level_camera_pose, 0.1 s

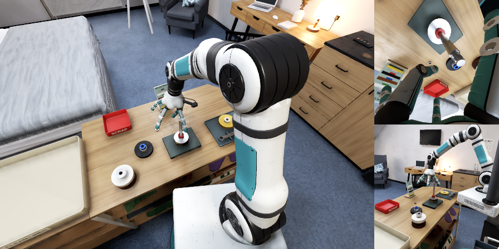R -76 612 501, -15 99 -6, -94 -16 -30, 124, tips 0 -7 146, 112 -36 129, 60 82 141, -60 82 141, -112 -36 129. Base. Head -5 54. Camera 821, 0 81 59, 100 0 0
R481653375485599494406484470124t500500500i500500500m500500500r500500500l500500500 B500500500 E500500

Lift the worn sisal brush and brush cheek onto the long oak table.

R488655375483598493408482466125 E501500
